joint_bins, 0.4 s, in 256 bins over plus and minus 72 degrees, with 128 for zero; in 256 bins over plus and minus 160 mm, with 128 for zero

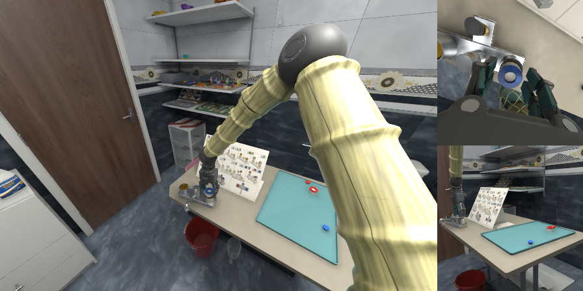R joints 132 -2 29 105 -35 -35 73, 685 48 99, 1 1 -100, -36 -93 -1, 60. Torso joints 631. Base. Camera 140 0 703, 86 0 -51, 0 -100 0

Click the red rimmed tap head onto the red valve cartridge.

134 133 127 132 129 125 124 137 128 128 128 128
